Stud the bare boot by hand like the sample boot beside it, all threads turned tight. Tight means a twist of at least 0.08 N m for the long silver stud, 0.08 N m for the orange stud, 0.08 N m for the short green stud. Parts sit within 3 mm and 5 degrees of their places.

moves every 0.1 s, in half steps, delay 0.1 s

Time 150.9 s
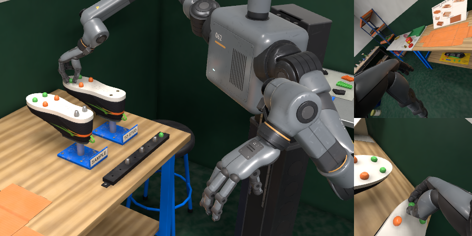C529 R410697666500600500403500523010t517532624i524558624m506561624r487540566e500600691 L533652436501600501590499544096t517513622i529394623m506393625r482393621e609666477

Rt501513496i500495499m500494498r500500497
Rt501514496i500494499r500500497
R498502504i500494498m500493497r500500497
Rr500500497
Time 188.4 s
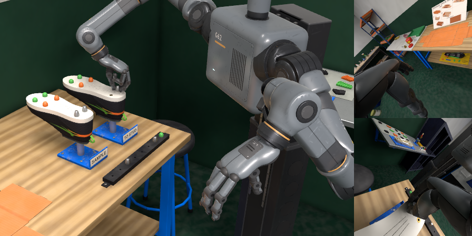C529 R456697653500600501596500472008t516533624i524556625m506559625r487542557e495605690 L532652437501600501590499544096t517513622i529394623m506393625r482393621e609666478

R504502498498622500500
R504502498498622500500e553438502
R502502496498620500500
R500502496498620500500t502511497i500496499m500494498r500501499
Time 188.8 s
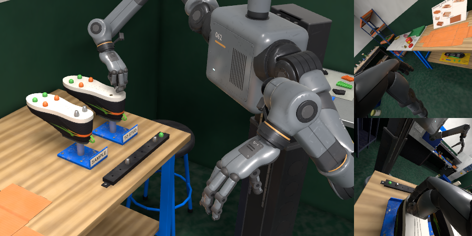C529 R456697652500600500538500408008t516532624i524556624m506559625r487542557e505593690 L532652437501600501590499544096t517513622i529394623m506393625r482393621e609666478

R500500496498614500500t500504499i500499499m500498499r500500499
R500498498500594500500t500499500i500501500m500501500r500499500
R500496500500520502500t500499500m500501500r500499501
R500492500500442502500t500499500i500502500m500502500
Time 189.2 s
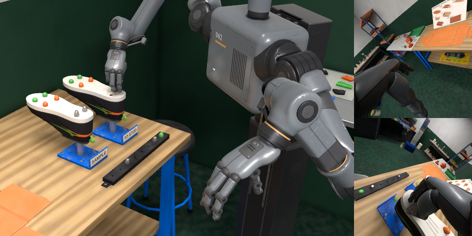C529 R456697652500600500484500401012t516530624i524557625m506561625r487542557e513585688 L533652436500600501590499544096t517513622i529394623m506393625r482393621e609666478

R498494504500398500500t500498500i500503500m500502500
R497496506500382500500t500496499i501508500m500505499r500500501
R499496506502380500500t500495499m500505499r500499505
R498496504502380500500t500498499r500499505
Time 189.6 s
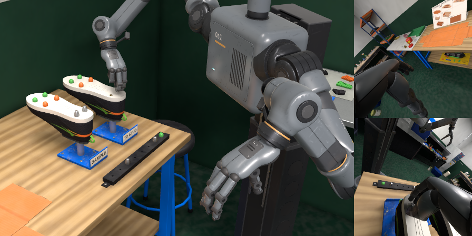C529 R456695652500600500569500427022t516526623i525564624m506565624r487541560e503595690 L532652437501600501590499544096t517513622i529394623m506393625r482393621e609666478

R498498502502380500500t501500500i500502500r500499506
R498500502502380500500t501502500i500501500r500500505
R496500502502380502500
R494500503502378502500t500501500r500500502
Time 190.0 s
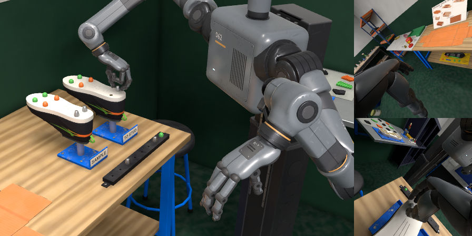C529 R456695653500600499600500496022t517527623i525566625m506567624r487541566e494606689 L533652436501600501590499544096t517513622i529394623m506393625r482393621e609666478

R494498501502378500500
R496498498502378500500
R498500498502378502500
R498500498502378502500
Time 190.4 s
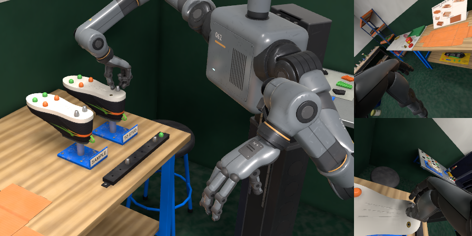C529 R455695653500600499565501576022t517527623i525566625m506567624r487540566e491608688 L532652436501600501590499544096t517513622i529394623m506393625r482393621e609666478

R498498498502380502500
R498498496502380502500
R500500496502382502500
R502502496500382500500e561434506
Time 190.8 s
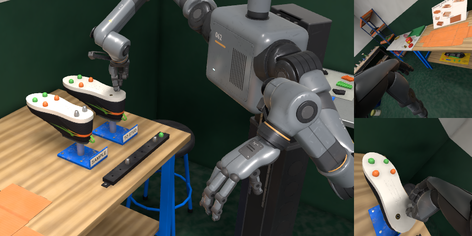C529 R454696652500600500471500596022t517527623i525566625m506567624r487540566e498599689 L533652436501600501590499544096t517513622i529394623m506393625r482393621e609666478

R502504498500380500500
R502506496500382500500t500502500i500498500m500498500
R506508497500388500500t500505500i500496500m500495500
R504506498500402500500i500495500
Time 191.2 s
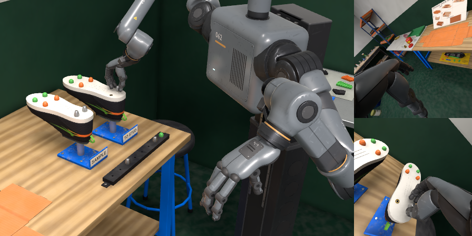C529 R455697651500600500409500541016t517530624i525563625m506563624r487540566e512584688 L533652437501600501590499544096t517513622i529394623m506393625r482393621e609666478

R502502500500440500500t500504500i500495500m500495500
Rt500499500i500495500m500495500
Ri500495500m500500501
Ri500495500m500501500
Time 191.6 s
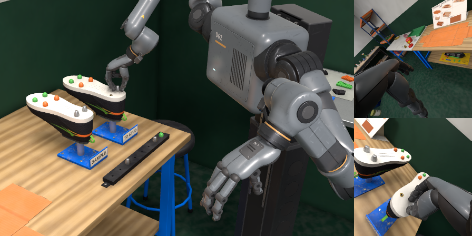C529 R455697651501600500403500524012t517530624i524558625m506560625r487540566e516580686 L533652436501600501590499544096t517513622i529394623m506393625r482393621e609666478

Ri500495500
Rt500502499i500499499m500498499
R500502502498522500500t500506499i500498499m500496499r500500499
R498502502498562500500t500507499m500495499r500500497
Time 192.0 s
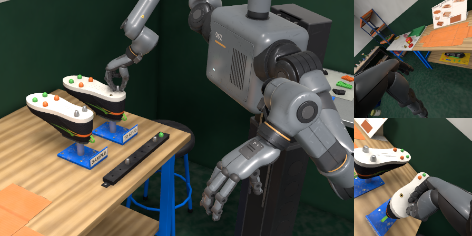C529 R455697651500600500405501530011t517530623i524556625m506560624r487540566e515580686 L533652436500600501590499544096t517513622i529394623m506393625r482393621e609666478

R496502502500596500500t500507499i500497499
R496502504500612500500t501508498i500496498m500496498r500500497
R496502504500618498500t501509497r500500497
R498502504500620498500t502510497i500496499m500495498
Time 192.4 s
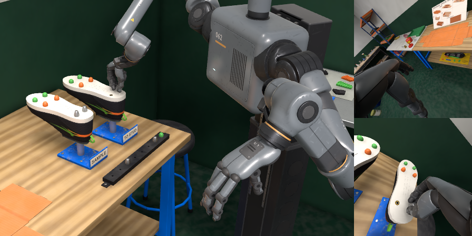C529 R454697652500600499454501589009t516531623i524555624m506559624r487540562e502594689 L533652436500600501590499544096t517513622i529394623m506393625r482393621e609666478

R500502504500620498500t502511497i500496499m500495498r500500497
R502502504502620498500t502512497i500495499m500494498
R502502504500622498500i500495498r500501497
R504502504500618500500t501513496i500494498m500493497
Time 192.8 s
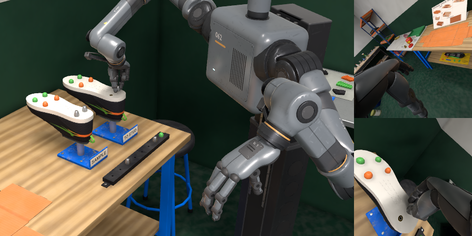C529 R455697653500600500541500591008t517532623i524555624m506559625r487541559e491607688 L532652436501600501590499544096t517513622i529394623m506393625r482393621e609666478

R504502502500618500500m500492497r500501498
R504502502500620500500
R506502501498620500500
R506504499498620500500r500501499
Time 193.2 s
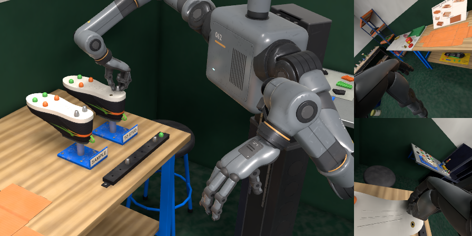C529 R455697653500600500596500526008t517532623i524555624m506559625r487542557e491609688 L532652437501600501590499544096t517513622i529394623m506393625r482393621e609666478

R504502498498620500500
R504502498498620500500
R502502496498620500500
R502502496498620500500e549440503
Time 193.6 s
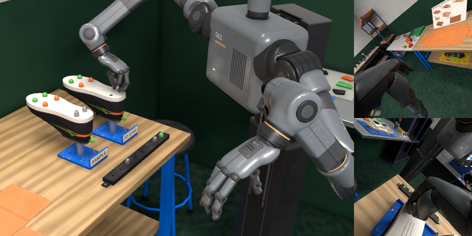C529 R456697653500600500581500441008t517532623i524554624m506559625r486543557e498601690 L533652437500600501590499544096t517513622i529394623m506393625r482393621e609666478

R500502496500620500500
R500502496500620502500
R498500496500614502500t501507498i500497499m500496498
R496498496498606502500t499500500i500499500m500499500
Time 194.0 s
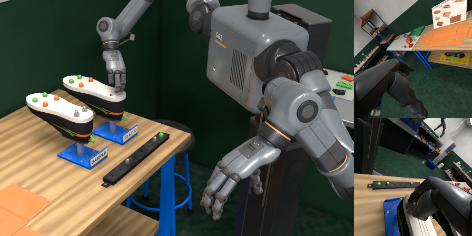C529 R456697652501600501506501400008t517532623i524555624m506559625r486543557e510587689 L533652437500600501590499544096t517513622i529394623m506393625r482393621e609666478

R496496500t500499500i500501500m500501500
R498494502500476500500t500499500i500502500m500502500
R496494502500414500500t500498500i500502500m500502500
R496496504500386500500t500497500i500503500m500503500
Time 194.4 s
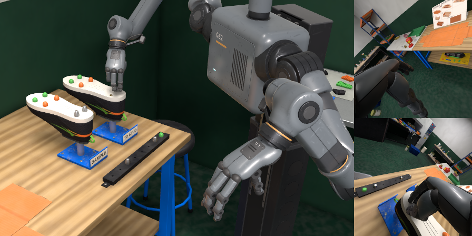C529 R456696652500600500509500400012t517530623i524556624m506561625r486543556e510587688 L533652436500600501590499544096t517513622i529394623m506393625r482393621e609666478

R498496504500378500500t500496500i501509500m500505500r500499504
R501496506502378500500r500498506
R500496504502378500500t500500501r500498507
R498498504502380500500t500501500r500499505
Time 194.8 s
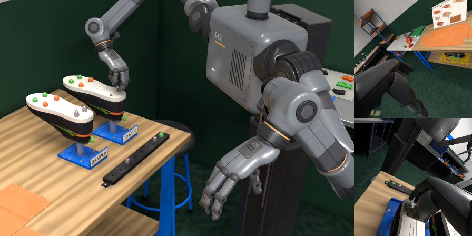C529 R456695652499600499583500444022t517526624i525565624m506566625r487541562e499599690 L533652436501600501590499544096t517513622i529394623m506393625r482393621e609666478

R496500504502378500500i500501500r500500504
R494500503504376500500
R494498501504376500500r500500502
R496498500502378500500
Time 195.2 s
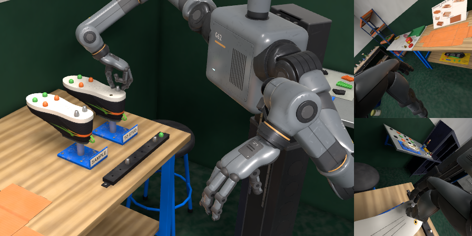C529 R455696653500600499596501530022t517528623i525566624m506566625r487540566e492608689 L532652437501600501590499544096t517513622i529394623m506393625r482393621e609666478

R496498500502378502500
R496498498502378502500
R496498498504380502500
R496498498502380502500
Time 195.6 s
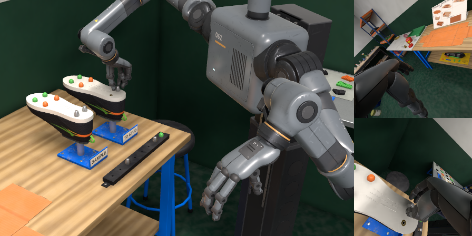C529 R455696652500600499526501597022t517528623i525566624m506566625r487540567e492606688 L533652436501600501590499544096t517513622i529394623m506393625r482393621e609666478

R498498498502380502500
R500500498502380502500
R502502496502380500500e564428501
R502506496502380500500
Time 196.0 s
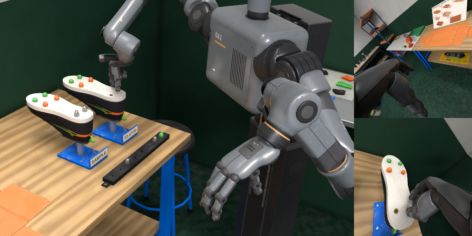C529 R454696652500600500450500587022t517528623i525566624m506566625r487540567e503593689 L533652436501600501590499544096t517513622i529394623m506393625r482393621e609666478

R502506496500384500500t500505500i500496500m500494500
R504508500500392500500
R504504500498420500500i500496500m500494500
R502502500498462500500t500499500i500495500m500494500
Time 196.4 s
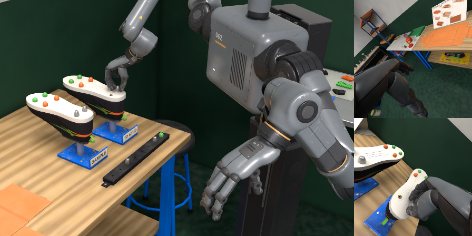C529 R455697651500600500404500528013t517531624i525562625m506561625r487540567e515579685 L533652436501600501590499544096t517513622i529394623m506393625r482393621e609666478

Rm500499499
Ri500495500
Ri500495500
R498500500500524500500i500495500
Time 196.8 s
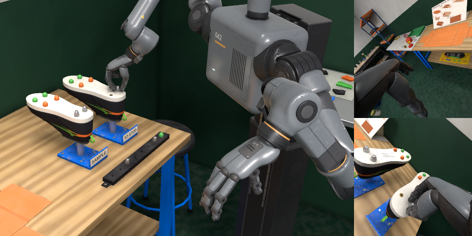C529 R455697651500600500403500524013t517529624i524557625m506560625r487540567e516579685 L532652437501600501590499544096t517513622i529394623m506393625r482393621e609666478

R496502502500564500500t500503500i500499500m500499500
R496502504500596500500t500507499i500498499m500497499r500500499
R496502504500610500500t501512497i500496498m500495498r500500497
R498502504500618500500t502513496i500495497m500494497
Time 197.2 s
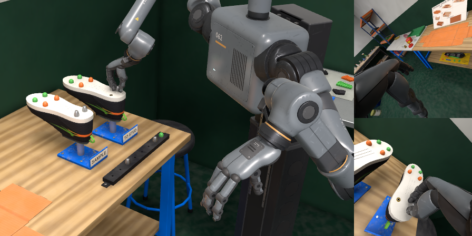C529 R454697652500600499435500576010t516531624i524555624m506560624r487540566e505590689 L533652436500600501590499544096t517513622i529394623m506393625r482393621e609666478

R499502506500620498500r500500497
R501502506500620498500t502513496i499494498m500493497r500500497
R500502504500620498500m500493498r500500497
R502502504500620498500r500500497
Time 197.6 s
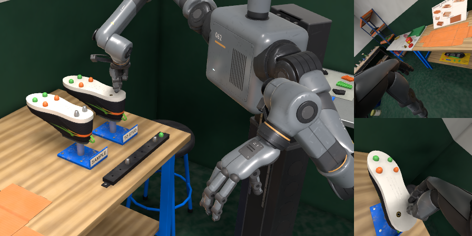C529 R454698652500600499519501598008t517532623i524555624m506560624r487540562e493605688 L532652436501600501590499544096t517513622i529394623m506393625r482393621e609666478

R504502504500620498500
R504502502500620500500r500501497e487516495
R504502502500618500500
R504502500500618500500
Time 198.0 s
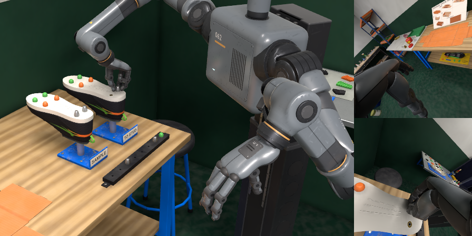C529 R455697653500600500593500537008t517532623i524555624m506559625r487541558e490609688 L532652437501600501590499544096t517513622i529394623m506393625r482393621e609666478

R506502499498620500500m500493497r500501498
R504502500498620500500
R504502498498620500500
R504502496500620500500
